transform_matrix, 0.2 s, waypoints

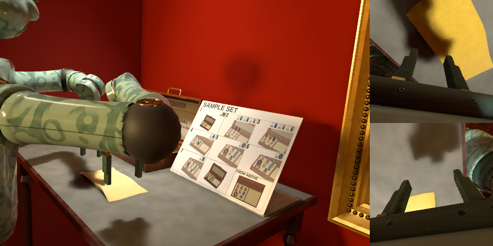R 376 -211 921, 0 1 -100, -100 -9 0, 75. L 388 77 901, 0 0 -100, 73 -68 0, 46. Base. Camera 86 -869 1200, 57 80 -19, 82 -57 5
right matrix: 0.091 -0.996 -0.004 0.376 -0.996 -0.091 0.006 -0.211 -0.007 0.004 -1.000 0.921; gripper: 0.075
left matrix: 0.680 0.733 0.001 0.388 0.733 -0.680 -0.003 0.077 -0.002 0.003 -1.000 0.901; gripper: 0.046
base: 0.000 0.000 0.000

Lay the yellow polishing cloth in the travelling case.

right matrix: 0.091 -0.996 -0.002 0.380 -0.996 -0.091 -0.003 -0.235 0.003 0.003 -1.000 0.929; gripper: 0.079
left matrix: 0.759 0.652 0.005 0.395 0.652 -0.759 -0.003 0.072 0.002 0.005 -1.000 0.906; gripper: 0.048
